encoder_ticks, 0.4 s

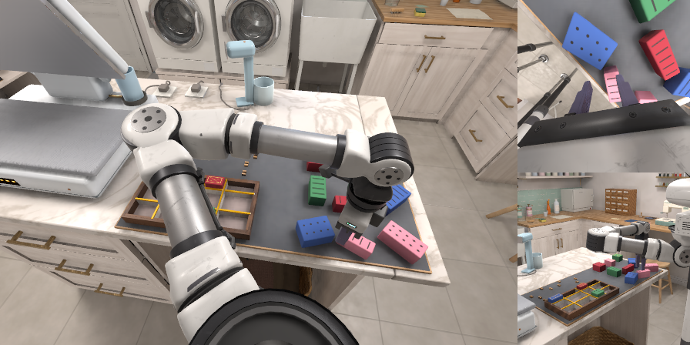R joints -43 97 84 137 81 89 20, 532 -141 963, 0 0 -100, 91 -41 0, 44. Torso joints 662. Base. Head 9 49. Camera 247 11 1450, 65 10 -75, 15 -99 0
1555,3153,3009,3610,2971,3059,2275,44,662,0,0,2048,2146,2602

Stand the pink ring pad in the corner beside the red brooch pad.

1633,3150,3032,3581,2992,3043,2256,44,662,0,0,2048,2146,2602
